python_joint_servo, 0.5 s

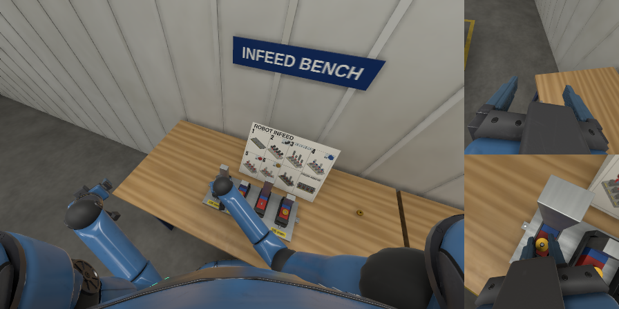R joints -38 6 97 -13 -76 25, 501 48 85, 49 10 -87, 21 -98 0, 27. L joints 43 -10 138 0 -75 4, 392 508 265, 58 55 -60, 71 -70 5, 94. Torso joints 783. Base. Camera 104 -2 851, 61 -2 -79, -3 -100 0
right.servo_j([-0.655, 0.109, 1.699, -0.222, -1.335, 0.442])
right.gripper.move(0.027)
left.servo_j([0.750, -0.170, 2.401, -0.002, -1.302, 0.066])
left.gripper.move(0.094)
torso.move(0.783)
base.move(0.000, 0.000, 0.000)

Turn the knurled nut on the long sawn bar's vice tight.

right.servo_j([-0.782, 0.387, 1.311, -0.520, -1.711, 1.557])
right.gripper.move(0.000)
left.servo_j([0.749, -0.168, 2.399, -0.003, -1.302, 0.067])
